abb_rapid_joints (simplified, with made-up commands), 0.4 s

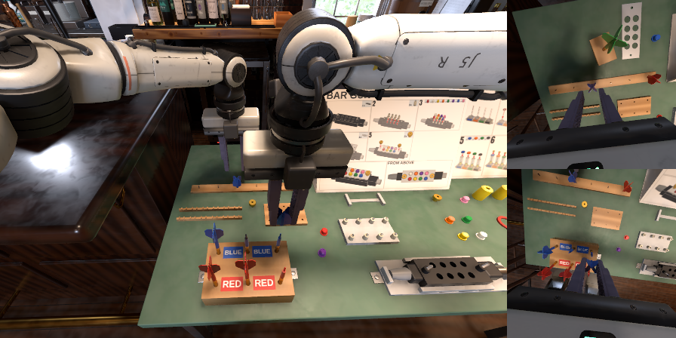R joints 109 23 -92 111 -72 89 -96, 360 -47 1038, 0 0 -100, 6 -100 0, 24. L joints 105 4 -121 53 121 -77 45, 583 62 952, -1 0 -100, 6 -100 0, 35. Torso joints 378. Base. Camera 153 1 1351, 72 1 -69, 2 -100 0
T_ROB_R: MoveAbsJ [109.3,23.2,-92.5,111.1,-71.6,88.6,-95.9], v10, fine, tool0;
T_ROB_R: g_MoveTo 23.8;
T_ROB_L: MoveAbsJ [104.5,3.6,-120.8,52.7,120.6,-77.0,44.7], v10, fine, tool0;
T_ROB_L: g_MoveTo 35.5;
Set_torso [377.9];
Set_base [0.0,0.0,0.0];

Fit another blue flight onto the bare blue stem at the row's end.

T_ROB_R: g_MoveTo 0.0;
T_ROB_L: MoveAbsJ [103.5,3.6,-121.0,53.2,119.6,-75.5,45.1], v30, fine, tool0;
